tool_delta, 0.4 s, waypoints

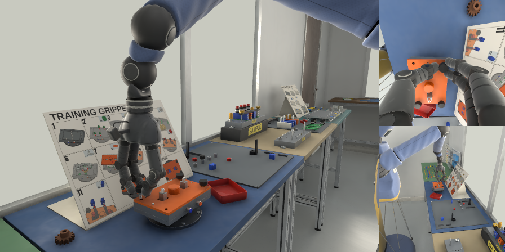R -116 252 572, -3 100 2, -78 -3 63, 11, tips 0 -17 176, 15 17 178, -15 16 178. Base. Camera 342, 0 19 98, 100 1 0

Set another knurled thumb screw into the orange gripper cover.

R497499503500501491489t500509497i500494498m500492497 B500500500
